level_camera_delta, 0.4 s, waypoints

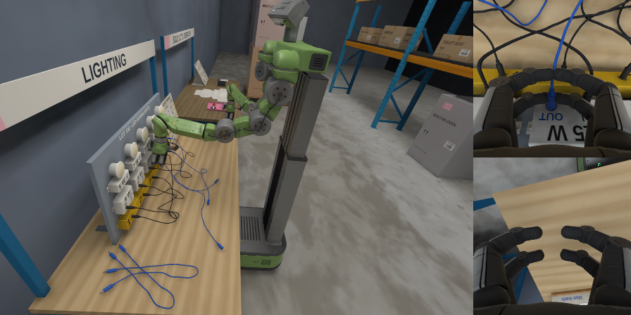R 12 717 1651, 0 100 0, -17 0 -99, 22, tips 18 -19 131, 18 19 131, -18 19 131, -18 -20 131. L -348 715 988, -13 99 0, 1 0 -100, 0, tips 19 7 131, 18 -5 131, -18 -11 130, -18 11 130. Base. Camera 1636, 5 54 84, 100 -10 0

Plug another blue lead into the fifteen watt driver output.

R499500499500499500499t500500500i500500500m500501500r500500500 L500500500500500501501t500485488i500522482m500521486r500479486 B500500500
